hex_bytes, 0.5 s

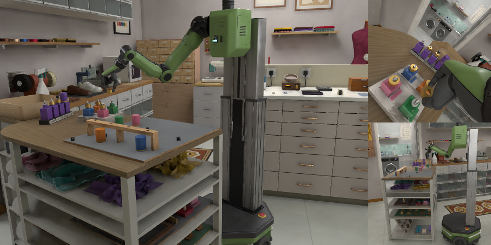R -407 218 1688, -3 100 4, -100 -3 8, 14, tips 16 27 125, 15 66 126, 7 45 63, -10 43 56. Base. Camera 1260, 0 24 97, 100 2 0

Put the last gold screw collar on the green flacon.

7B47B79518278628D8FFF800800800800800800800800800800800800800800800
